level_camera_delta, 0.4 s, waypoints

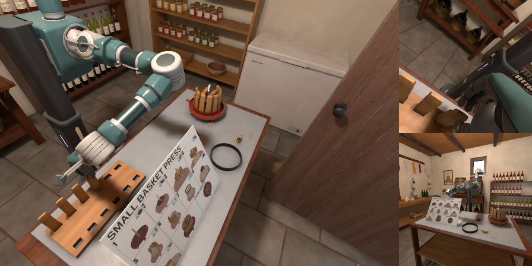R -339 606 352, -1 100 1, -88 -1 47, 20, tips 15 29 124, 24 64 125, 7 64 125, -10 40 66, -22 39 60. Base. Camera 1549, 6 72 69, 100 -8 0

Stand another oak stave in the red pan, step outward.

R500510501500499500488t500505500i500492500m500491500r500500500l500500500 B501500500
